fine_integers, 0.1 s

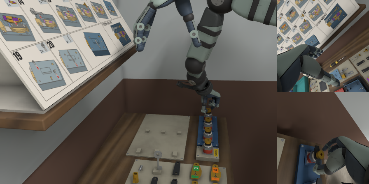R 320 -514 853, -1 1 -100, -72 -69 0, 18, tips 13 18 91, 15 60 92, 5 38 53, -9 36 47. L 487 21 1233, 0 0 -100, -100 0 0, 81, tips 13 10 103, 18 -89 104, 3 -89 105, -11 -90 102. Base. Camera 494 502 1320, 10 -93 -34, -99 -9 -6
32027,-51390,85347,-28857,12365,138,1795,1319,1814,9076,1450,5963,9163,506,3776,5287,-878,3591,4698,48653,2079,123343,-22206,22215,45,8060,1261,1029,10332,1775,-8900,10427,335,-8949,10526,-1056,-9013,10209,0,0,0

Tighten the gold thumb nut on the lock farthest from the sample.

32126,-51500,85344,-30959,5297,82,1711,1295,1850,9119,1452,6021,9161,506,3614,5963,-878,3493,5093,48704,2093,123316,-22218,22226,41,8060,1259,1028,10332,1776,-8900,10427,335,-8949,10526,-1057,-9013,10209,-3,-1,-1
